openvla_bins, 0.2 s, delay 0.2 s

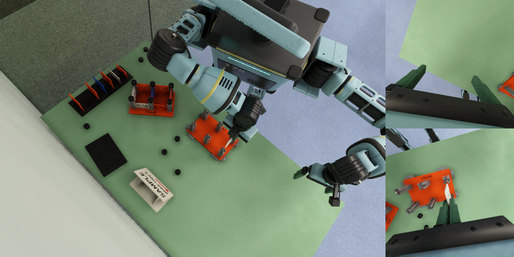R 157 31 956, -8 40 91, 73 65 -22, 3. L 434 199 910, -8 40 91, -90 -41 10, 110. Base. Camera 1028, 8 -40 -91

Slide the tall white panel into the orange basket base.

128 131 135 128 128 128 0 128 128 128 128 128 128 255 128 128 128
